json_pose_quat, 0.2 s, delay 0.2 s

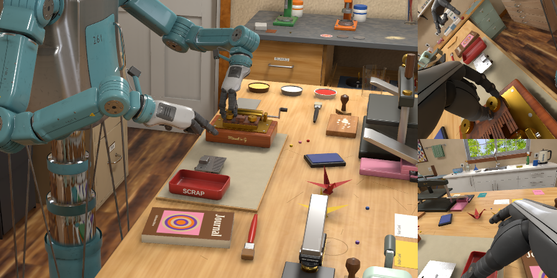R 438 -250 182, 15 74 -65, 99 -16 5, 72, tips 15 -12 123, 16 106 124, 6 44 75. L 445 138 93, 0 -1 -100, 0 100 -1, 1, tips 2 -35 125, 29 -57 125, 6 -44 71. Base. Camera 843 -1717 755, -22 90 -36, 97 25 2
{"right": {"position": [0.438, -0.250, 0.182], "rotation": [0.251, -0.684, -0.599, -0.332], "gripper": 0.072, "thumb": [0.015, -0.012, 0.123], "index": [0.016, 0.106, 0.124], "middle": [0.006, 0.044, 0.075]}, "left": {"position": [0.445, 0.138, 0.093], "rotation": [0.002, 0.002, -1.000, 0.003], "gripper": 0.001, "thumb": [0.002, -0.035, 0.125], "index": [0.029, -0.057, 0.125], "middle": [0.006, -0.044, 0.071]}, "base": [0.000, 0.000, 0.000]}

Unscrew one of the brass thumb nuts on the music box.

{"right": {"middle": [0.006, 0.043, 0.075]}, "left": {"gripper": 0.000, "thumb": [0.016, -0.043, 0.123], "index": [0.021, -0.049, 0.122]}}
